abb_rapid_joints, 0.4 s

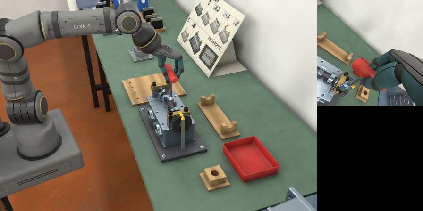R joints 116 15 96 92 -16 53 2, 454 -211 276, 0 0 -100, 93 -36 0, 4, tips 13 31 105, 20 48 106, 6 46 105. Torso joints 515. Base. Camera 54 -957 784, 35 73 -59, 89 -46 -4
MoveAbsJ [116.4,14.7,96.3,91.8,-15.7,53.1,1.7], vmax, fine, tool0;
g_MoveTo 3.7;
Set_thumb [12.6,30.8,104.9];
Set_index [20.2,47.9,105.6];
Set_middle [5.5,46.3,105.2];
Set_torso [514.9];
Set_base [0.0,0.0,0.0];

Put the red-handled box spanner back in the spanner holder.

MoveAbsJ [90.1,29.1,70.9,76.3,-25.4,55.9,-3.5], vmax, fine, tool0;
g_MoveTo 0.0;
Set_thumb [13.6,38.4,102.9];
Set_index [19.2,43.2,103.8];
Set_middle [5.3,43.7,103.9];
